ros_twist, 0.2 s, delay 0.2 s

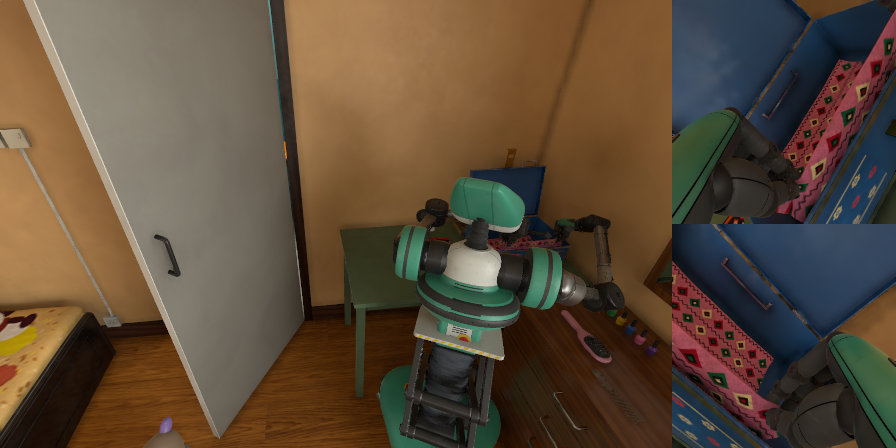R 636 -378 154, 23 3 -97, 81 56 20, 0, tips 15 37 124, 22 49 125, 5 48 126, -13 47 122, -28 49 109. L 524 -172 156, 21 10 -97, -98 5 -21, 0, tips 14 -40 125, 20 -51 126, 3 -49 126, -12 -47 122, -27 -49 110. Base. Camera -916 87 1080, 78 32 -54, 36 -93 -3

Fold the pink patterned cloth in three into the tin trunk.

right_twist: {linear: {x: 0.018, y: 0.011, z: -0.006}, angular: {x: -0.01, y: 0.02, z: -0.10}}
right_gripper: {position: 0.000}
right_thumb: {thumb_x: 0.000, thumb_y: 0.000, thumb_z: 0.000}
right_index: {index_x: 0.000, index_y: 0.000, index_z: 0.000}
right_middle: {middle_x: 0.000, middle_y: 0.000, middle_z: 0.000}
right_ring: {ring_x: 0.000, ring_y: 0.000, ring_z: 0.000}
right_little: {little_x: 0.000, little_y: 0.000, little_z: 0.000}
left_twist: {linear: {x: 0.019, y: 0.012, z: -0.007}, angular: {x: 0.00, y: 0.03, z: 0.02}}
left_gripper: {position: 0.000}
left_thumb: {thumb_x: 0.000, thumb_y: 0.000, thumb_z: 0.000}
left_index: {index_x: 0.000, index_y: 0.000, index_z: 0.000}
left_middle: {middle_x: 0.000, middle_y: 0.000, middle_z: 0.000}
left_ring: {ring_x: 0.000, ring_y: 0.000, ring_z: 0.000}
left_little: {little_x: 0.000, little_y: 0.000, little_z: 0.000}
cmd_vel: {linear: {x: 0.000, y: 0.000}, angular: {z: 0.00}}
